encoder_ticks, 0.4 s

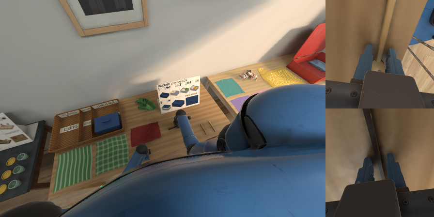R joints 13 1 73 0 -75 -104, 414 -290 775, 0 0 -100, 100 3 0, 26. L joints -41 -14 89 0 -75 -49, 265 55 776, 0 0 -100, -100 1 0, 26. Torso joints 815. Base. Camera 95 -24 1726, 49 -18 -85, -35 -94 0
2191,2062,2884,2048,1199,862,26,1580,1891,3057,2048,1194,1488,26,815,0,0,2048

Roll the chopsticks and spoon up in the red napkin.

2191,2062,2880,2048,1202,862,23,1580,1891,3050,2047,1201,1488,26,815,0,0,2048
